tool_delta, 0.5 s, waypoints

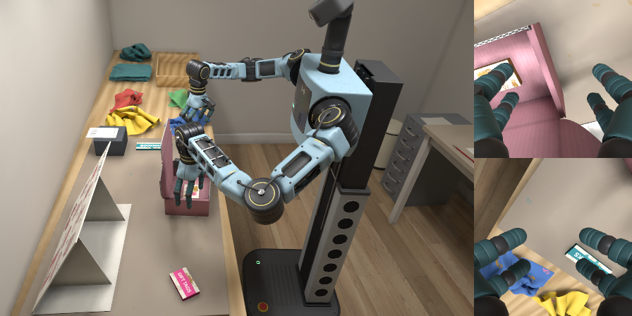R -101 707 1256, 1 100 0, -68 1 -74, 47, tips 19 -32 116, 19 32 115, -19 32 116, -19 -32 115. L -91 754 880, 1 100 1, -28 1 -96, 82, tips 19 49 131, 19 -49 132, -19 -49 132, -19 49 132. Base. Camera 1669, 5 57 82, 100 -8 0

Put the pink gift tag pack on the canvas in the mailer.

R500500500500500500499t500500500i500500500m500500500r500499500 L554651504499501551497t499499500i500502499m500502499r500498499 B500500500
